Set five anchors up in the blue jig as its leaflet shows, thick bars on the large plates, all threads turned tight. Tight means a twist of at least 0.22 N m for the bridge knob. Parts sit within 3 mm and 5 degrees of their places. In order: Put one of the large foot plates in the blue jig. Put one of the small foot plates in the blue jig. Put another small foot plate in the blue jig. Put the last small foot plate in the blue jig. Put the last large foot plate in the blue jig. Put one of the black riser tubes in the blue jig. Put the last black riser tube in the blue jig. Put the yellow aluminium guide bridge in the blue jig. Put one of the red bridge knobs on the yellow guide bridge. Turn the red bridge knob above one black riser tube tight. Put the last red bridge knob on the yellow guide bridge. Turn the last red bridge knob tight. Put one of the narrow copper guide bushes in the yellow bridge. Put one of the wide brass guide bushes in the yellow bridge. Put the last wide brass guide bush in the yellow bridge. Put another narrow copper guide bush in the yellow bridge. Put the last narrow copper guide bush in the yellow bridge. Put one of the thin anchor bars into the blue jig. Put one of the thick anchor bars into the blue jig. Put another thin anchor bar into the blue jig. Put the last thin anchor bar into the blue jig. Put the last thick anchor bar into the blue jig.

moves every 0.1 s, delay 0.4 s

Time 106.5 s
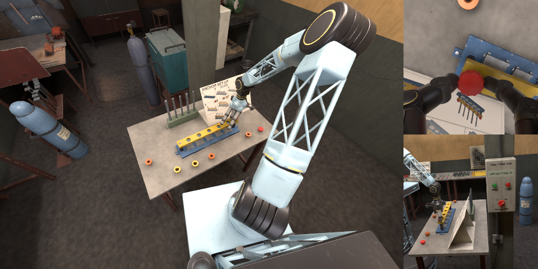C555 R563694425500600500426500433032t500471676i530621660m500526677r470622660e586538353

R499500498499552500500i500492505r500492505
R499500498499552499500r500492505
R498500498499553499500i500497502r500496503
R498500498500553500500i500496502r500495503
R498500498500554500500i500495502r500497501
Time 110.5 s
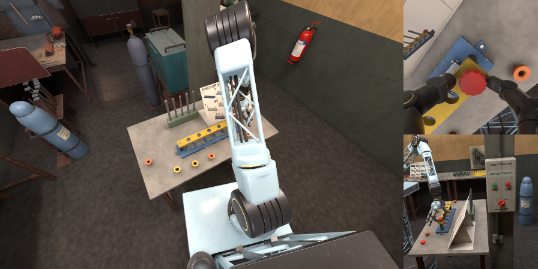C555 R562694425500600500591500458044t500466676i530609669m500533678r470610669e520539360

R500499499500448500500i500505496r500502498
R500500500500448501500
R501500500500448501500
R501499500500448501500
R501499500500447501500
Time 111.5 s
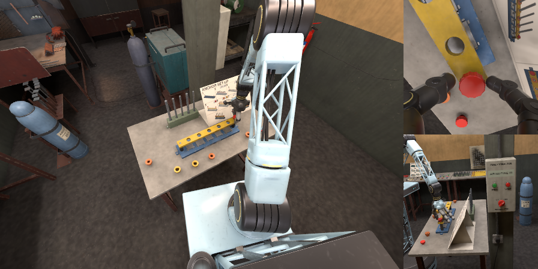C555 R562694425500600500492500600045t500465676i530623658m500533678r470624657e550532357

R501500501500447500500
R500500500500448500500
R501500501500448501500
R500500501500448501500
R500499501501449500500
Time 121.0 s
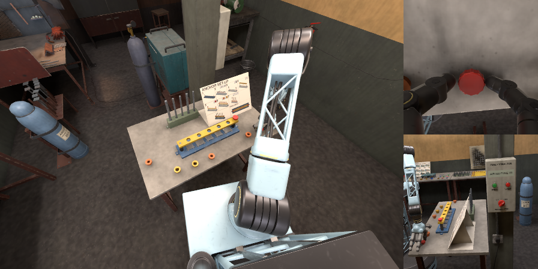C555 R615720419500600500595500530041t500466676i530624657m500531678r470624657e571555372

R499498500t500526489i500492506m500460481r500492506
R496488499i500492506m500461481r500492506
R491477498t500526489i500492506m500459480r500492506
R479468494i500492505r500492505
R466464489499500500500i500492505r500492505
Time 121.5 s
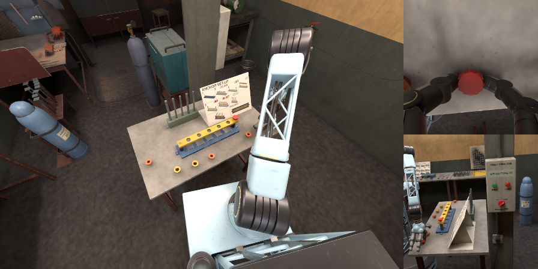C555 R615720419500600500595500530031t500472675i530619661m500526678r470620661e571555372

R456462486t500526490i500492505r500492505
R451463485i500492505r500492505
R448467485i500492504r500492505
R446471484499498500500i500491504r500491504
R447476484499491500500i500493504r500493503
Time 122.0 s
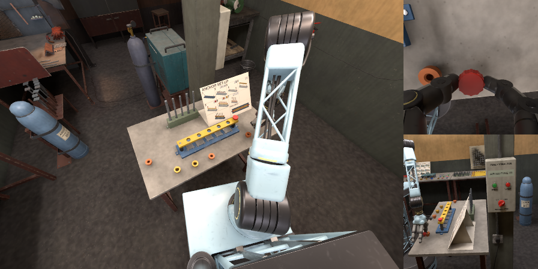C555 R604705415500600501595500530030t500472675i530608669m500526678r470608669e563544366

R451480485499481500500
R455485487499470500500
R458489488499461501500
R461491488499457501500
R464492488500457501500
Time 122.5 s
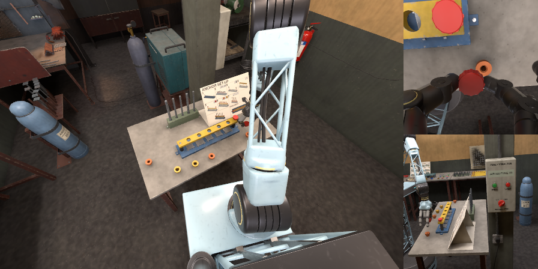C555 R576690407501600501592499539030t500472675i530597675m500526678r470596675e544527351

R465493490500458501500
R466495490499458500500
R467496490499457500500
R468496490500457501500
R469496490500458501500
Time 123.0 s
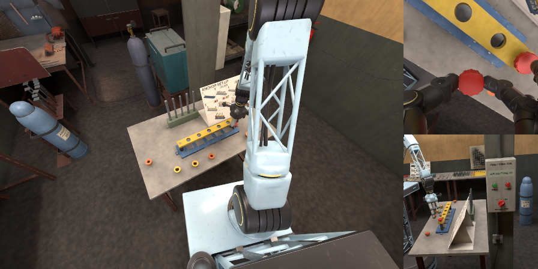C555 R554684401500600501541499591030t500472675i530595677m500526678r470596676e540518341

R470497491500458501500
R470498491500458500500
R471498491500458500500
R470498491500457501500e500499498
R470498491500457501500e500499499
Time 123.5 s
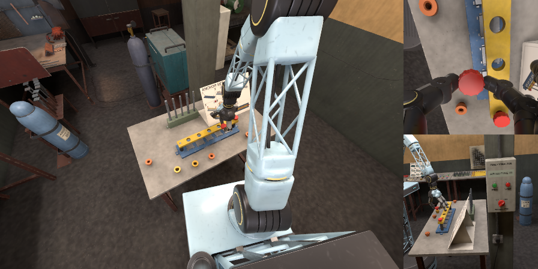C555 R536682396500600500462500593030t500472675i530595677m500526678r470596676e540515336

R470499491500458500500e502500501
R471499491500458500500e503501502
R471499491499458501500e503502503
R470499491499458501500e502503504
R469500491500458500500e502503505
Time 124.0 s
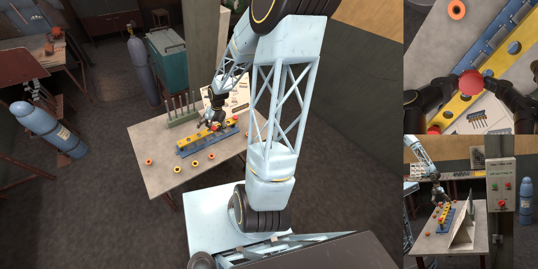C555 R520681391500600501407500536030t500472675i530595677m500526678r470596676e541514334

R469500491501457500500e502504506
R468500490500458501500e501505508
R468500490500458501500
R466501490500458501500
R465501489500458501500
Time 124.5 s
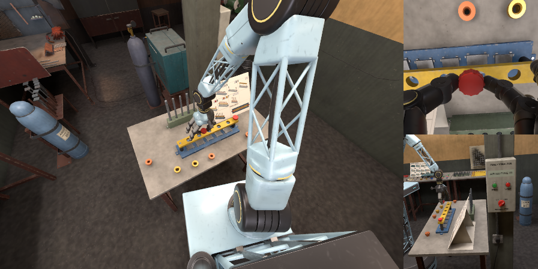C555 R505681387500600500406500465030t500472675i530595677m500526678r470596676e541515336

R463502489500458501500
R462504489500458501500
R462506488500461500500
R464508489500466501500
R473511492500477501500
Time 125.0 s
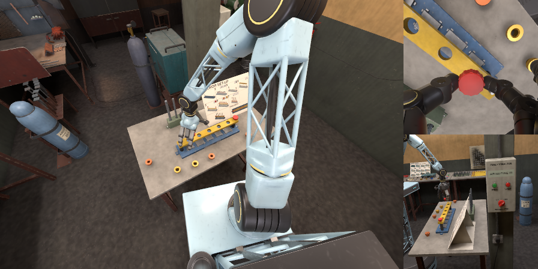C555 R486682381500600500468500405030t500472675i530595677m500526678r470596676e541518341

R483512494500489501500
R491508497500496501500
hold
hold
hold
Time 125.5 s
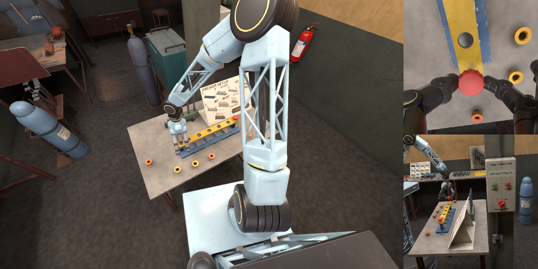C555 R468686375500600499527499404030t500472675i530595677m500526678r470596676e536526350

R502502500
R504504500500500499500
R505505500
R503506500
R502506500
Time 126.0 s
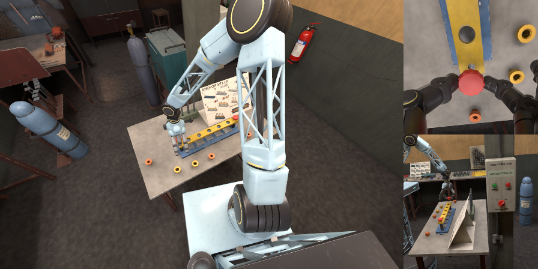C555 R466688375499600499529500404030t500472675i530595677m500526678r470596676e534528352

R501506500
R500506500
R500506500
R500504501
hold
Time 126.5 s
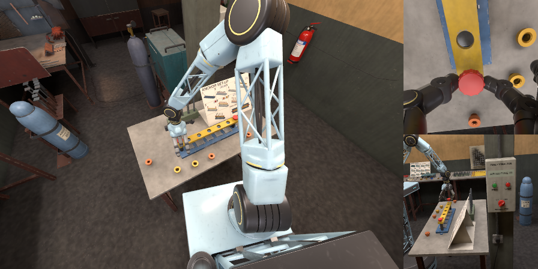C555 R468691375500600499529499404030t500472675i530595677m500526678r470596676e534529353

R501500500
hold
R501499500501503500500
R501500500500521500500
R502502500500540500500
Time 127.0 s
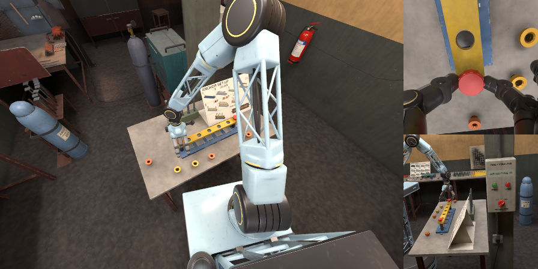C555 R468693375500600499529499404030t500472675i530595677m500526678r470596676e532530354

R502502499500550500500
R502502498500553499500
R502502498499554499500
R501502498499553499500
R501502497500554499500
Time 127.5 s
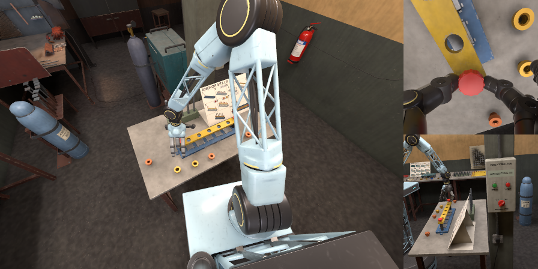C555 R468693375499600500490500400030t500472675i530595677m500526677r470596676e528529352

R501503497500555499500
R501503496500556500500
R500503496500556500500
R500503496499556499500
R499503496499556499500
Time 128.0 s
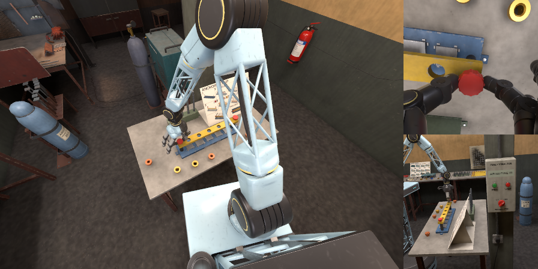C555 R468693375500600500411500455030t500472675i530595677m500526677r470596676e516524343

R499503496499556500500
R498504496500556500500
R498504496500556499500
R497504497499556499500
R497504497499555500500
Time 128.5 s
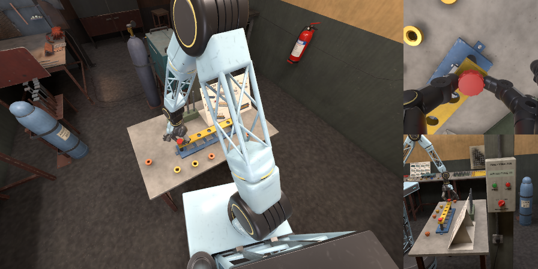C555 R468693375500600500416500555030t500472675i530595677m500526677r470596676e504522334

R497504497500555500500
R497504498500556499500
R497504498499556499500
R497504499499556500500
R498505499500556500500e472510483
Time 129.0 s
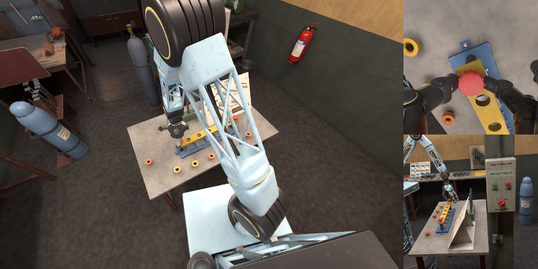C555 R468693375499600500506500600030t500473675i530595677m500526677r470596676e493522327

R498505499500555499500e471511482
R498505499500554499500e473511484
R499505500499553500500e475512486
R499505499500552500500e476513486
R500505499500543499500
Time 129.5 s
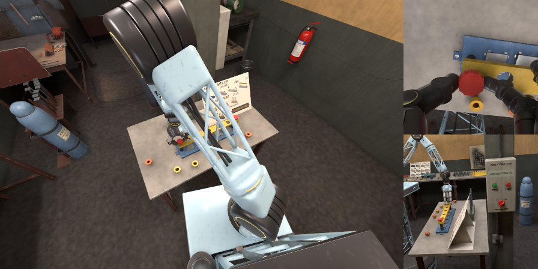C555 R468693375500600500589500545030t500473675i530595677m500526677r470596676e480525318

R500505499500523500500
R500505499500507500500
hold
hold
R500504499t500516495m500474491
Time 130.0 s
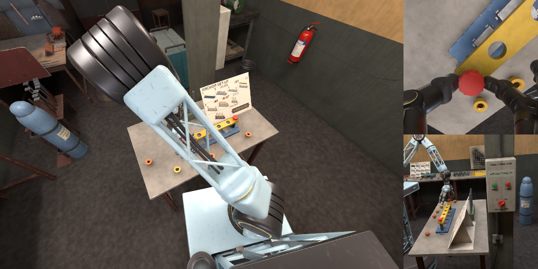C555 R468693376500600500592500460030t500473675i530595677m500526677r470596676e469530309

Rt500503499m500495499
Rt500499500m500500501
R500504499499497500500m500501500
R500503499499479500500t500499500
R500501499500460501500m500500499
R500499500500450501500t500496500m500503500
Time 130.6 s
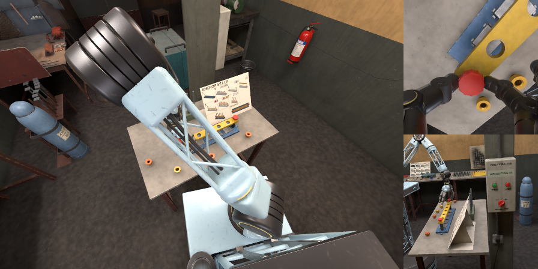C555 R468693376500600500591500458031t500472675i530595677m500527677r470596676e468530308

R500499500500447501500t500495500i500513493m500505500r500513493
R500499499500446500500t500494500i500520488m500505500r500520488
R501499499500446500500i500522486m500503500r500518490
R500499499500445501500i500516489m500501500r500514491
R500500500500445501500i500512491r500510493
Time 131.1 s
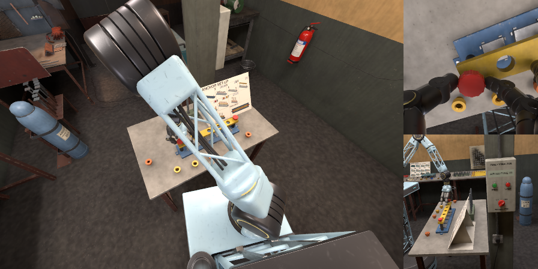C555 R467694375500600500598500517038t500469675i530595676m500530678r470596675e474528313

R501500500499445501500i500507494r500508493
R501500500499445500500i500504496r500506495
R501499500500445500500
R500499500500445501500r500502498
R501499500500446501500i500501499
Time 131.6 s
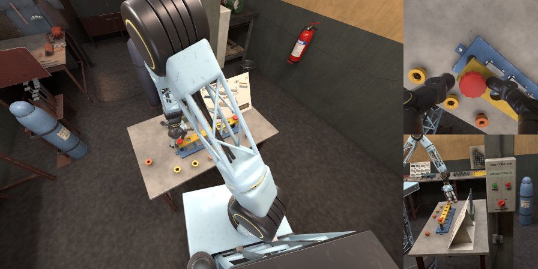C555 R468694375500600501544499590046t500464675i530620661m500534678r470618662e486524322

R501500501500446501500
R501500500499445500500
R501500500500445500500
R500500501500445501500
R500500500500446501500
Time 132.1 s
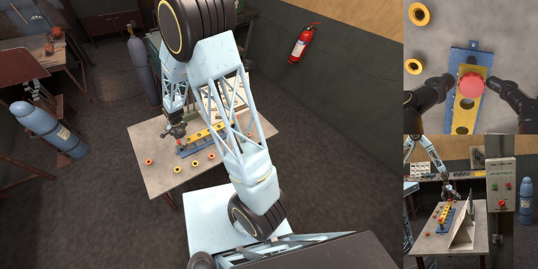C555 R468694375500600501436499577046t500464675i530624657m500534678r470624657e498522330

R501500501500446500500e520503515
R500499501500445500500
R499499501500445500500
R500500501500446500500
R500500500500446501500
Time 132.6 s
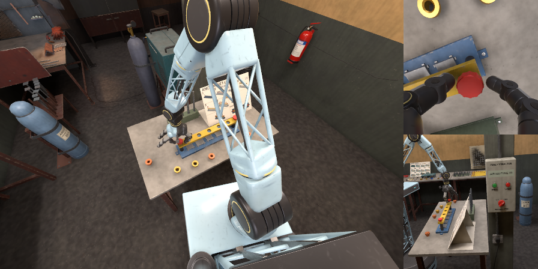C555 R468694375500600500401500483047t500464675i530624657m500534678r470624657e510523339

R500500500500447501500
R500500500500448500500
R499500501500450500500
R499499500500460500500
R500500500500480501500
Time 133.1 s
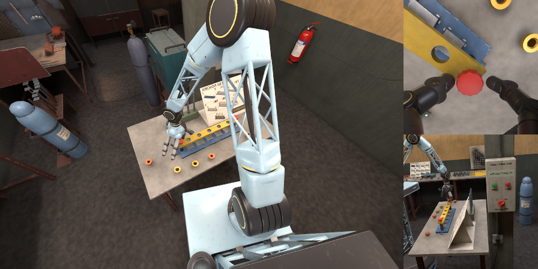C555 R468694375500600500465500406047t500464675i530624657m500534678r470624657e522526348

R500500500
R500500500500500500500
hold
hold
R500501499t500502500m500497500
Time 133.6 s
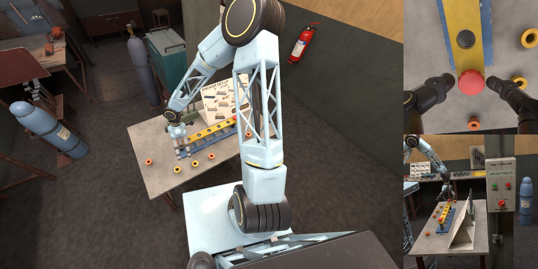C555 R467694375500600500531500405047t500464675i530624657m500534678r470624657e532531355

Rt500506500m500494500
R500501500t500509500m500491500
R500500500500504500500t500511500m500489500
R500500500500521500500t500502500i500500501m500496499r500500501
R500500500500540500500t500508497i500496503m500483494r500496504
R500501499500550500500t500518493i500493506m500469486r500493506
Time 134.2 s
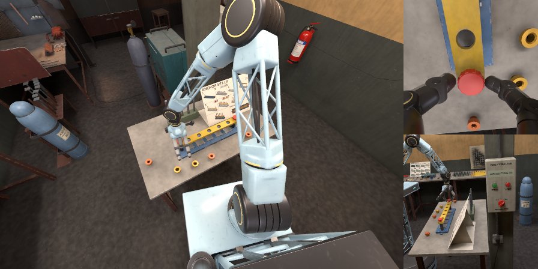C555 R468694375500600500531500405040t500467675i530624657m500530678r470624657e532531355

R501500499499552500500t500525490i500493506m500461482r500493506
R501500499499553500500i500492506m500464483r500492506
R501500499500554499500t500527489i500492506m500462482r500492506
R501500498500555499500i500492506r500492506
R501500498499555500500i500492505r500492505
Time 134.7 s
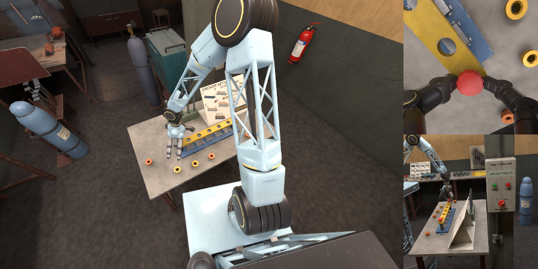C555 R468694375500600500471500404031t500471675i530620661m500525677r470620661e525528350

R501500497499555500500i500492505r500492505e476495482
R501500496499555499500i500492505r500492505
R501500496500555499500t500526490i500492505r500492505
R500500495500555499500i500492504r500492504
R500500495499555499500
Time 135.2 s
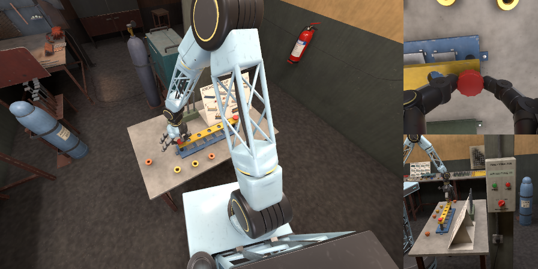C555 R468694375499600500403499476030t500471675i530609669m500525677r470609669e514524342

R499500495499555500500i500496502
R499500495500555500500i500496502r500496501
R499500495500555499500
R498501495499555499500
R497501496499555499500
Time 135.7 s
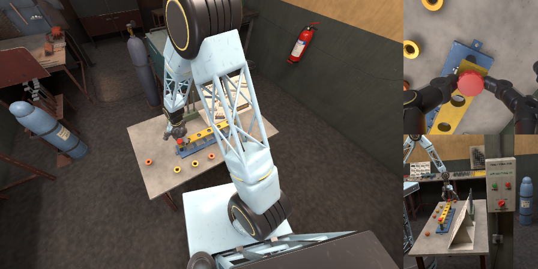C555 R468694375500600500424500565030t500472675i530598675m500525677r470598675e501523333

R497500496499555500500
R497500497499555500500
R498501497499555500500
R498501498499555499500
R498501498499554499500
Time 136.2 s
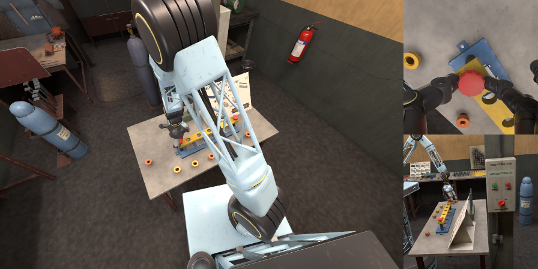C555 R468694375500600501518499598030t500473675i530595677m500526677r470594676e489523324

R498501498500553500500
R499501498500552500500
R499501498499550500500
R499501498499540500500
R500501498500521500500
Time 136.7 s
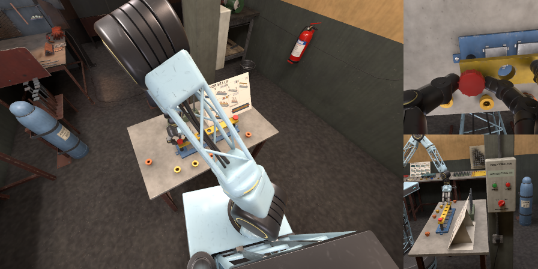C555 R468694375500600500597500524030t500473675i530595677m500527677r470594676e478526316

hold
hold
R500500498t500520493m500467486
Rt500508498m500486496
R500500498t500499500m500500501
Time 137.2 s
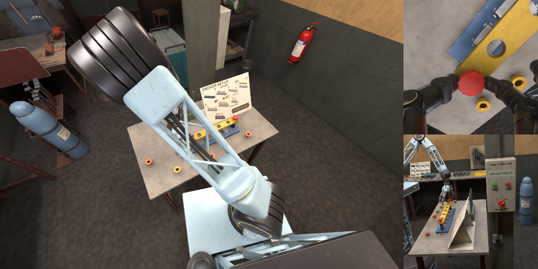C555 R468694375500600500591500458030t500473675i530595677m500526677r470594676e469530309

R500500498500496500500m500501500
R500500498499478500500
R500500498499459500500t500500499m500500499e515493512
R500500500500450501500t500498500i500502499m500502500r500502499
R500500500500447501500t500494500i500510495m500504500r500510495
R500499500500446501500i500517491m500505500r500520489
R501499500500446501500t500495501i500522486
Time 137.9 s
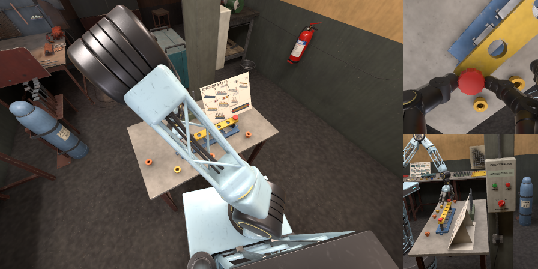C555 R468693375500600500596500471035t500471675i530595677m500529678r470594676e470529310

R501499499500445500500m500502500r500519488
R501500499500445500500i500513490m500499500r500513491
R500500499499445500500i500509493m500499500r500509493
R501500500499445501500r500504496
R501499500500445501500
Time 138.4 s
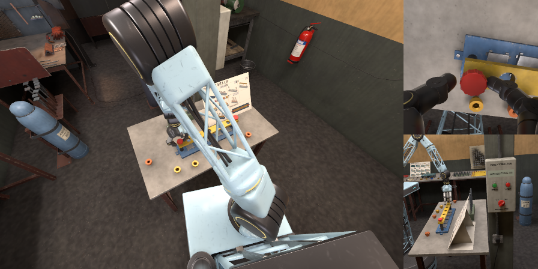C555 R467694374500600500577500564045t500466675i530610669m500534678r470610668e482525318

R501499500500446501500i500501499r500503497
R501500500500446500500r500505496
R501500501500445500500
R500500501499445500500
R501499501499446501500r500501499
